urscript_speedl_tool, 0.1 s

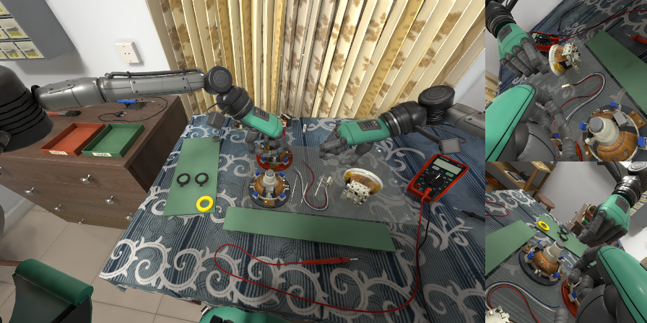R 210 366 322, -34 94 1, -94 -34 3, 22, tips 17 21 106, 17 73 108, 6 44 74, -10 40 66, -22 39 59. L 44 350 343, 4 100 -1, -99 4 15, 8, tips 18 -31 107, 18 -62 109, 7 -45 62, -11 -43 56, -22 -42 51. Base. Head 18 36. Camera 472, -5 73 68, 100 6 0

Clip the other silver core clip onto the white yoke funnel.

speedl(in_tool([0.000, 0.000, 0.000, 0.00, 0.00, 0.00]), a=5) # right
rq_move(196) # right
set_thumb([0.000, 0.000, 0.000]) # right
set_index([0.000, 0.000, 0.000]) # right
set_middle([0.000, 0.000, 0.000]) # right
set_ring([0.000, 0.000, 0.000]) # right
set_little([0.000, 0.000, 0.000]) # right
speedl(in_tool([-0.007, -0.018, 0.152, -0.02, 0.03, -0.03]), a=5) # left
rq_move(255) # left
set_thumb([0.000, 0.000, 0.000]) # left
set_index([0.000, 0.000, 0.000]) # left
set_middle([0.000, 0.000, 0.000]) # left
set_ring([0.000, 0.000, 0.000]) # left
set_little([0.000, 0.000, 0.000]) # left
set_base([0.000, 0.000, 0.00])
set_head([0.00, 0.00])
